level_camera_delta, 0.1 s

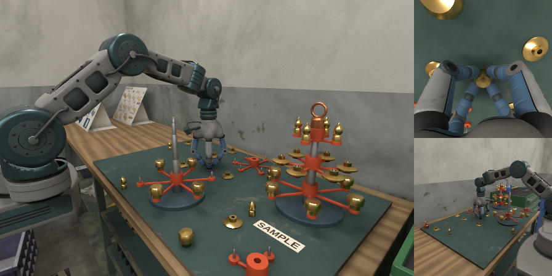R 4 299 767, 1 100 1, 2 -1 100, 25, tips 0 -22 156, 22 0 157, 0 22 157, -22 0 157. Base. Camera 339, 0 26 96, 100 1 0

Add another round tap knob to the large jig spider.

R500500500500500500485t500512494i478500488m500480489r521500488 B500500500
